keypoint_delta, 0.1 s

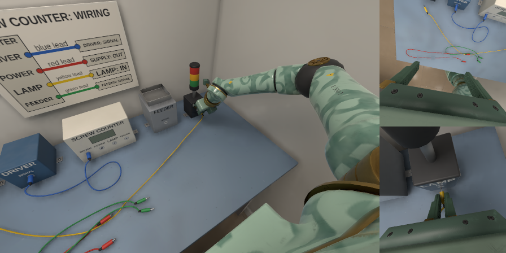R 57 504 589, -26 87 42, 85 0 52, 10. L -446 175 26, 0 100 0, 85 0 52, 110. Base. Head -31 46. Camera 559, 0 72 69, 100 0 0

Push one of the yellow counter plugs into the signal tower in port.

R497500505508500506492500495 L500500500 B500500500
